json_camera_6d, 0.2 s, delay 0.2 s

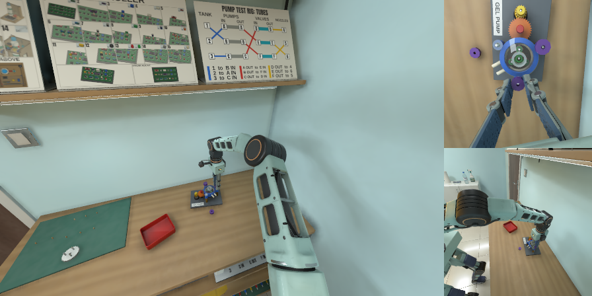R -31 221 887, 0 86 52, -44 -46 77, 23. Base. Camera 1535, 0 -85 -52
{"arm": {"position": [-0.031, 0.221, 0.887], "rotation": [-0.897, 0.229, -0.379, -0.443, -0.462, 0.768], "gripper": 0.023}, "base": [0.000, 0.000, 0.000]}

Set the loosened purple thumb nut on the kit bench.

{"arm": {"position": [-0.031, 0.217, 0.887], "rotation": [-0.343, 0.485, -0.805, -0.940, -0.177, 0.293], "gripper": 0.000}, "base": [0.000, 0.000, 0.000]}
